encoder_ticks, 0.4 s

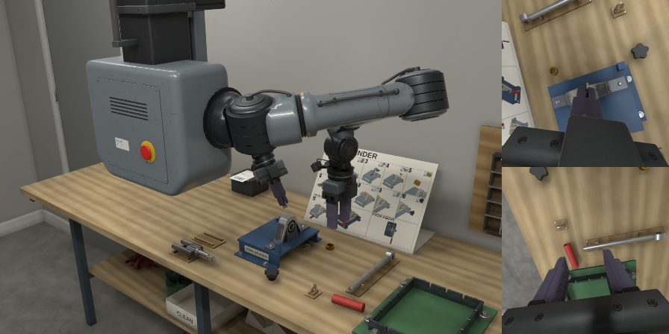R joints 104 49 -120 125 -69 -3 -108, 380 -238 210, 0 1 -100, 100 0 0, 52. L joints 71 34 -88 103 -57 -5 32, 445 7 177, 1 -50 -86, -86 43 -26, 2. Torso joints 568. Base. Camera -702 -908 818, 70 63 -34, 67 -75 -3
3232,2609,684,3466,1267,2013,822,52,2853,2429,1046,3217,1403,1990,2417,2,568,0,0,2048

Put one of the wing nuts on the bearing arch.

3232,2604,683,3466,1263,2010,826,52,2872,2343,1062,3105,1301,1978,2739,0,568,0,0,2048
